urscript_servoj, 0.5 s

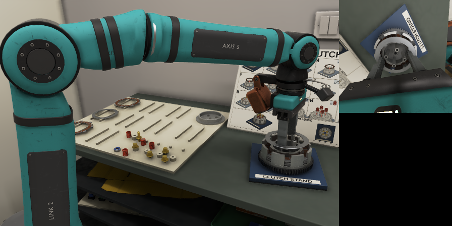R joints 50 2 98 -1 79 -121, 459 -472 952, -1 -1 -100, -95 31 0, 63. Camera -292 -443 1312, 86 35 -37, 35 -94 -6
servoj([0.8668, 0.0362, 1.7158, -0.0088, 1.3858, -2.1186])
rq_move(108)

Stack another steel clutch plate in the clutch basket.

servoj([0.8672, 0.0376, 1.7386, -0.0095, 1.3609, -2.1191])
rq_move(101)
